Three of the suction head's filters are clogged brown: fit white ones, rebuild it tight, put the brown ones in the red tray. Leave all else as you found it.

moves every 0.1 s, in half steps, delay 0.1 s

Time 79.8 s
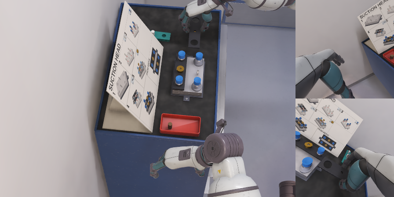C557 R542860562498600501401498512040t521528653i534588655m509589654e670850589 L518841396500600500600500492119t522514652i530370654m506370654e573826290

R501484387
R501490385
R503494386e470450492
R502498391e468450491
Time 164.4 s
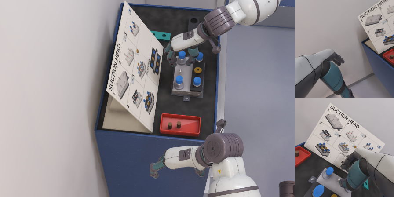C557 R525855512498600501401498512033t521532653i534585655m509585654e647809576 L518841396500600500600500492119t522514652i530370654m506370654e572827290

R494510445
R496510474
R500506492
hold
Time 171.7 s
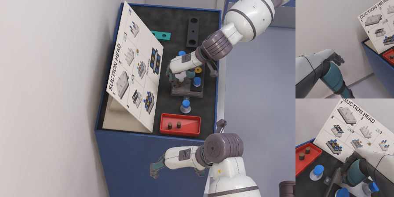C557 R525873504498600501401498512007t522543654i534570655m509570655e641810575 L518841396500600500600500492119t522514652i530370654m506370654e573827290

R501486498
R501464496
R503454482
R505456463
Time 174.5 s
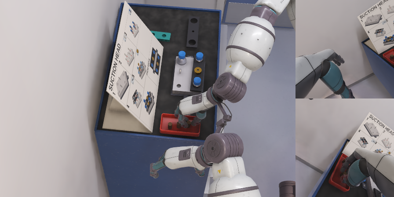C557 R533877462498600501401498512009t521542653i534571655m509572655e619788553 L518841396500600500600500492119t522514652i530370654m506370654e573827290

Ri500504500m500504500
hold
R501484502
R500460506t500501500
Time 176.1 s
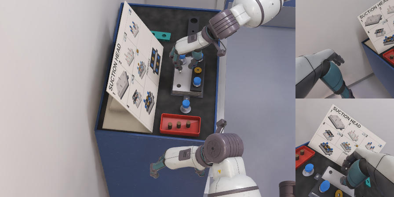C557 R529857520497600499401497511020t521538653i534578655m509578655e653817581 L518841396500600500600500492119t522514652i530370654m506370654e573827290

R497502614
R495502614
R494506612
R493510613
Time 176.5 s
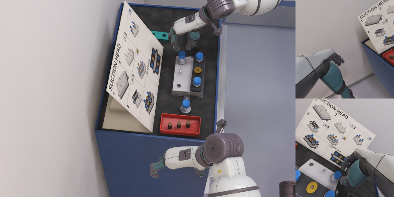C557 R528858544497600499401497511020t521538653i534578655m509578655e660829585 L518841396500600500600500492119t522514652i530370654m506370654e573827289

R483514608
R466518602
R436518580502500499500
R411518558
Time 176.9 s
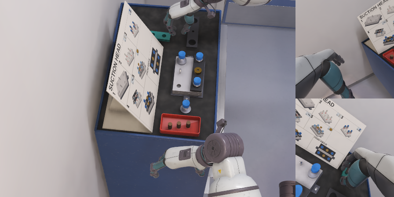C557 R521861565497600499401498511020t521538653i534578655m509578655e658830585 L518841396500600500600500492119t522514652i530370654m506370654e573827290

R395516540e418440473
R391516533
R394518530
R398516529
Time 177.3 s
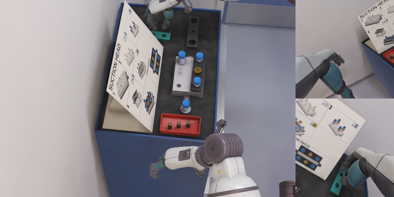C557 R499864573499600499401499511020t521538653i534578655m509578655e640819579 L518841396500600500600500492119t522514652i530370654m506370654e573827290

R417520523
R441522514
R468516505
hold
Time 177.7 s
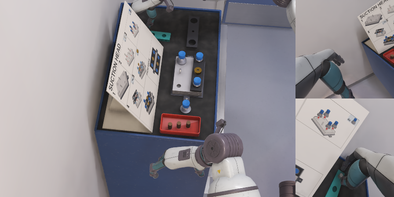C557 R486869577498600500401498511020t521538653i534578655m509578655e628817574 L518841396500600500600500492119t522514652i530370654m506370654e573827290

hold
hold
R500516500
R500532500t500503500i499497500m500498500
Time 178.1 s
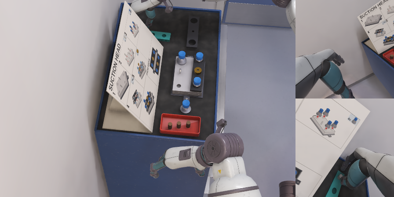C557 R486869577497600500401497511020t521538653i534578655m509578655e628817574 L518841396500600500600500492119t522514652i530370654m506370654e573827290

R502540499t500506500i499494500m500495500
R502534499i500494500m500495500
R500522500t500505500i500494500m500495500
Rt500505500i500494500m500495500
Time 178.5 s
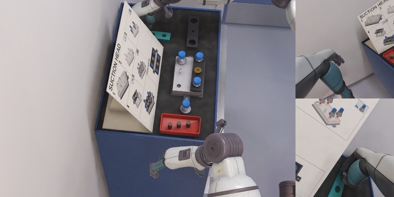C557 R486876577497600500401497511009t521543653i534572655m509573655e628819575 L518841396500600500600500492119t522514652i530370654m506370654e573827290

Rt500503500i500498500m500498500
R500500500t501503499i499498499m500499499
Rt501507497i499497498m500498498
Rt501510497i499495498m500496498
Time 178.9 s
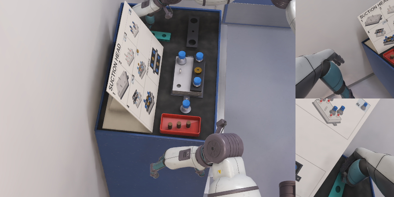C557 R486876577497600500401497511007t521544653i534571655m509572654e628819575 L518841396500600500600500492119t522514652i530370654m506370654e573827290

R500496500t501509497
R502480499t501509497i499494498
R506460498m500495498
R521452494
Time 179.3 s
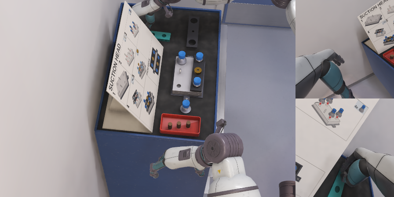C557 R487872577497600500401497511005t522545653i534570655m509572654e629818575 L518841396500600500600500492119t522514652i530370654m506370654e573827290

R540456488
R569466479
R591472470
R605478468
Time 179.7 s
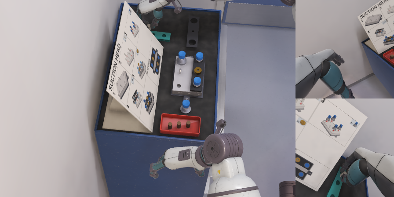C557 R500865573497600500401497512005t522545653i534570655m509572654e641819579 L518841396500600500600500492119t522514652i530370654m506370654e573827290

R607476466
R603478460e582558529
R593476449e563558523
R570474427
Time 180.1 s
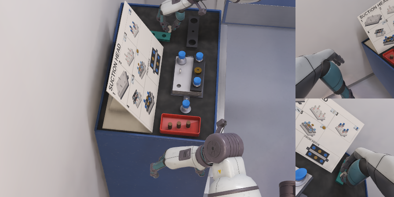C557 R521860564496600501401496512005t522545653i534570655m509571654e659830585 L518841396500600500600500492119t522514652i530370654m506370654e573827290

R542472404
R514474389
R501480385
R494490385
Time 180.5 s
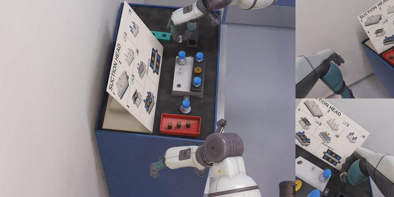C557 R526855543497600501401497511005t522545653i534570655m509571654e658825584 L518841396500600500600500492119t522514652i530370654m506370654e573827290

R493500387
R494516389e462450478
R494530391e458458477
R495538393
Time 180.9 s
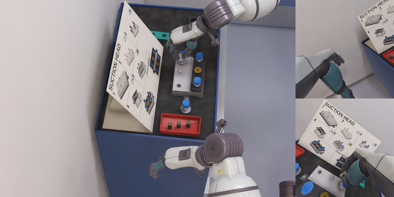C557 R526857520498600501401498512005t522545653i534570655m509571654e650813579 L518841396500600500600500492119t522514652i530370654m506370654e573827290

R496538403
R497538430
R499536461
R500524485
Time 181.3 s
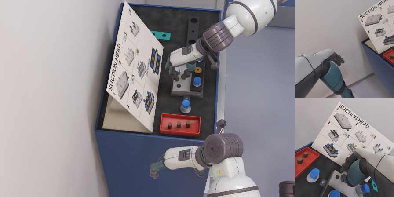C557 R525864505498600501401498512005t522545653i534570655m509571654e644807575 L518841396500600500600500492119t522514652i530370654m506370654e572827290

hold
hold
R500500500
hold
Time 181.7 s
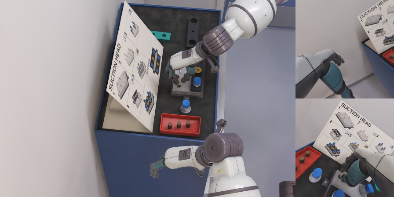C557 R525866504498600500401498512005t522545653i534570655m509571654e643807574 L518841396500600500600500492119t522514652i530370654m506370654e572827290

R499504498
R498508499
R498510499
R500510500
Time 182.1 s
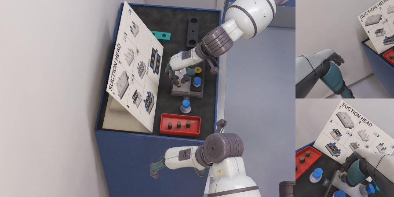C557 R525868504498600500401498511005t522545653i534570655m509571654e642807574 L518841396500600500600500492119t522514652i530370654m506370654e573827290

R502512499
R500512500
R500512500501500502500
R500510500
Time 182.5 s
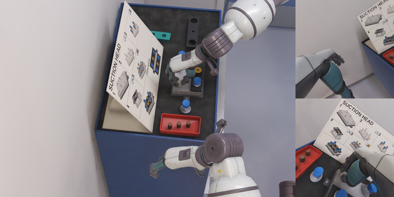C557 R525870504497600500401497512005t522545653i534570655m509571654e642808575 L518841396500600500600500492119t522514652i530370654m506370654e573827290

R500510500
R499510498
R500512500
R500510500
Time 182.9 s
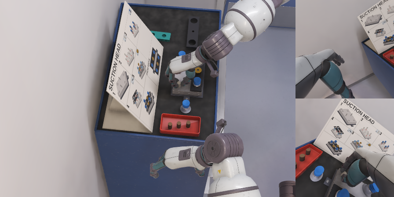C557 R525872504497600501401497511005t522545653i534570655m509571654e642808575 L518841396500600500600500492119t522514652i530370654m506370654e573827290

R500506500
hold
hold
Rt500504499i500498499m500498499
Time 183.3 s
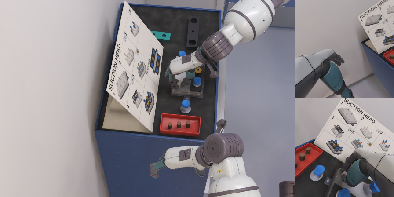C557 R525873504497600501401497512005t522545653i534570655m509571654e641808575 L518841396500600500600500492119t522514652i530370654m506370654e573827290

Rt500499500i500499500m500499500
Ri500501500m500501500
Rm500501500
Rt500499500i500502500m500502500
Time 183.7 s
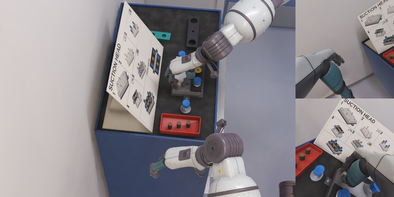C557 R525873504497600500401497512008t521543653i534571655m509572654e641808575 L518841396500600500600500492119t522514652i530370654m506370654e573827290

Rm500502500
Rt500495500i500506500m500506500
Rt500493500i499507500m500507500
Rt500492500i499505500m500504500
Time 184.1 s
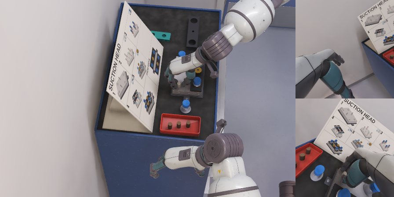C557 R525873504497600500401497511016t521540653i534576655m509578654e641808575 L518841396500600500600500492119t522514652i530370654m506370654e573827290

Rt500493500i500502500
R499486498
R501462496t500497501
R504436480t500496501i500505500m500504500
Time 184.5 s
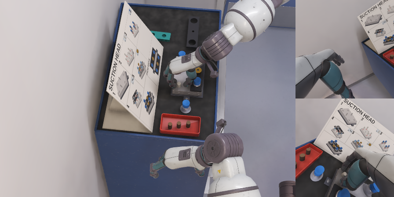C557 R525870503497600500401497511024t521534653i534578655m509579654e642807574 L518841396500600500600500492119t522514652i530370654m506370654e573827290

R511420455i500507500m500506500e496458478
R518438428t500498500i500506500
R524486407
R522526414
